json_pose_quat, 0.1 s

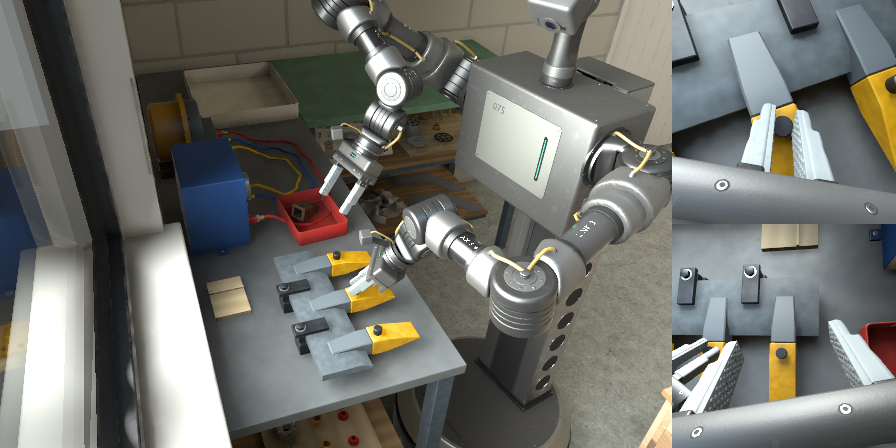R 484 -162 211, 59 2 -81, 3 -100 0, 76. L 514 -18 77, 46 -42 -78, -67 -74 0, 16. Base. Camera 1033 759 934, -41 -69 -59, -87 50 2
{"right": {"position": [0.484, -0.162, 0.211], "rotation": [0.004, -0.951, -0.013, -0.309], "gripper": 0.076}, "left": {"position": [0.514, -0.018, 0.077], "rotation": [0.120, 0.880, -0.341, 0.307], "gripper": 0.016}, "base": [0.000, 0.000, 0.000]}

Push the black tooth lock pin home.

{"right": {"position": [0.485, -0.162, 0.211]}, "left": {"position": [0.514, -0.018, 0.079], "rotation": [0.118, 0.881, -0.342, 0.304], "gripper": 0.001}}
